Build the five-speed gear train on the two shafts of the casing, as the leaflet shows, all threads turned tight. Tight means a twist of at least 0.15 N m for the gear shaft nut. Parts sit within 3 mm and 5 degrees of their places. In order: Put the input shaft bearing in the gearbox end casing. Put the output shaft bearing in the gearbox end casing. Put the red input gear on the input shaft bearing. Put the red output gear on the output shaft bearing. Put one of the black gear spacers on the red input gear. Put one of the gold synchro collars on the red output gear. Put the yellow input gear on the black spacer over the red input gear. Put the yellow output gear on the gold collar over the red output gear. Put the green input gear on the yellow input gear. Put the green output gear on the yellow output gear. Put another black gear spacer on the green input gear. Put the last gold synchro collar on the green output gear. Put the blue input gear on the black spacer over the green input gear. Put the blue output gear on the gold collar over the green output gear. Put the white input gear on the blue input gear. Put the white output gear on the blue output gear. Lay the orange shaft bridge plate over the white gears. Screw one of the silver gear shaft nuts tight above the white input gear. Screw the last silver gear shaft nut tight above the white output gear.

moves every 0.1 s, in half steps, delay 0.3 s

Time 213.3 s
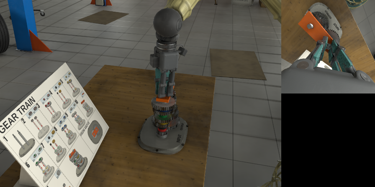C530 R519627473500600499521499402015e588523560

R501500496499616498500e537454420
R501500496501614498500
R501500496502614499500e538462410
R501500496502616499500
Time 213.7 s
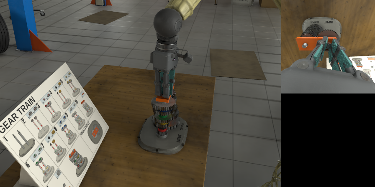C530 R519627473500600499439499421015e596512546

R501500496500616500500e538472403
R501500496500608500500
R501500496500570500500
R501500496500528500500
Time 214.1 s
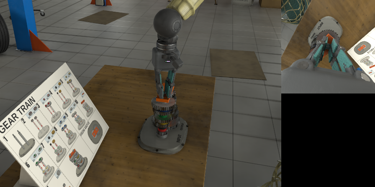C530 R519627473500600500400500495015e604504527

hold
hold
R501500496500502500533
hold
